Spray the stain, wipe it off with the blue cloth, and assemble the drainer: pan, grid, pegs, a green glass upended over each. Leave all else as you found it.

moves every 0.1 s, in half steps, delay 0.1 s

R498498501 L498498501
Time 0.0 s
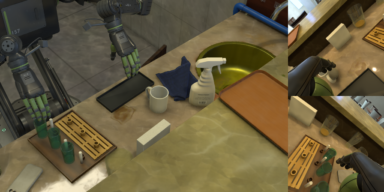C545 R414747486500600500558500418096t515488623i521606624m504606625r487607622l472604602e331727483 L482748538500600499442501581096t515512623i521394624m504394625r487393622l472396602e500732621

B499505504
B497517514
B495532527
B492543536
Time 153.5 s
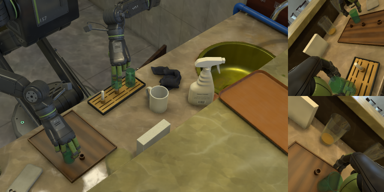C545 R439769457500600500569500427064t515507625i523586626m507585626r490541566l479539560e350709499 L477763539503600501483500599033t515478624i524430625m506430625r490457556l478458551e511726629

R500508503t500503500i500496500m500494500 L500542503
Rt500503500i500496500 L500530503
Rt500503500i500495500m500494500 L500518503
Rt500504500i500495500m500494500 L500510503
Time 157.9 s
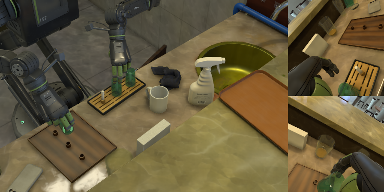C545 R440737462515597519559506420036t515517624i524567625m507568625r490542556l478542551e347701501 L476756537493600501479498598062t515492624i524415625m506415625r490459565l478460558e511724627

R500492521524518482500e481502503 L499474474502486533500
R500490521524518482500 L498478473501488534500l500501501
R497490521527516482500t503522495i498490497r499501500 L496476471501486534500l500501501
R500490521527516482500 L495476473501486534500
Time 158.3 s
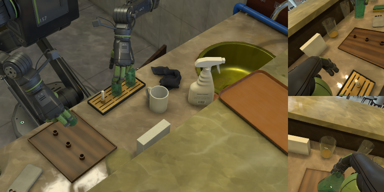C545 R440735466532589533550515414036t515517624i524567625m507568625r490542556l478542551e342702501 L475751530468595500471490595065t515493624i524414625m506414625r490459566l478461560e509725623

R500490521524518482500 L495478473499486533500
R499492523524518482500 L498478473499486533500
R499492523525516483500 L496478474502486533500
R500492521525516483500 L496478474502486533500
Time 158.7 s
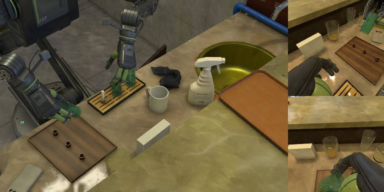C545 R441734471548576544541525412036t516517624i524567625m507567625r490543556l478542551e337705502 L473746524445584496465481592065t515493624i524414625m506414625r490459566l479461560e507727619

R500492521524518482500 L496478474501486534500e491504484
R499492523524518482500t501522496m499488495 L496478474501486534500
R500492524525516480500 L495478473501486534500
R499492523527516482500 L495480473501486534500
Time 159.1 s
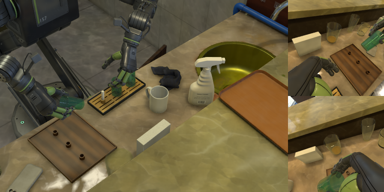C545 R441732476564559549534536413036t516516624i523567625m506567625r490543556l478542551e332708504 L471741517426567491462470588065t515493624i524414625m506414625r490459566l479461560e505729616

R499492523525516483500 L495480476501486534500
R500492524524516482500 L495480476501486534500
R501492526524518482500 L493480474499486533500
R500492524524518482500 L493480474499488533500
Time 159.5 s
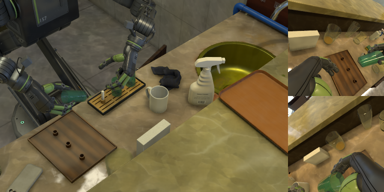C545 R442730480577540550528548417036t516516624i523567625m506567625r490543556l478542551e326710506 L469736510413546483462460583065t515493624i524414625m506414625r490459566l479461560e502732612

R500494524525516483500t500523495m500489496 L493480474502488533500
R500494524527516482500 L493480474502486533500
R501492526525516480500 L492480475501486534500
R500492527524516482500 L492480475501486534500
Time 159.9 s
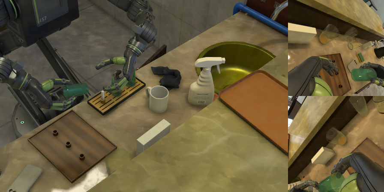C545 R442728484587519545526560424036t515516624i523567625m506567625r490543556l478542551e322713508 L467731504406523474466450579065t515493624i524414625m506414625r490459566l479461560e499735609

R501492526522516483500 L493482477501486531500
R501494523519514486500 L493482480501488528500
R502494517516510488500 L494486484501490523500
R501496513512506492500 L495490491500494516500
